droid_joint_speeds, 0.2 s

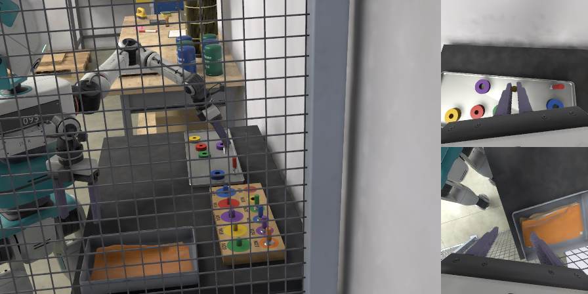R joints 100 18 -89 97 100 -93 -39, 420 -25 989, 0 0 -100, 88 47 0, 90. L joints 62 123 -79 113 76 -60 65, 241 678 932, 18 38 -91, 91 -41 0, 14. Torso joints 352. Base. Camera 1691 -635 1756, -69 61 -40, 68 73 -5

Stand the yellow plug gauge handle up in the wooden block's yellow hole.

[0.00, 0.00, 0.00, 0.00, 0.00, 0.00, 0.00, 0.30, 0.00, 0.06, 0.44, -0.01, 0.31, -0.32, -0.34, 1.00, 0.000, 0.000, 0.000, 0.00]
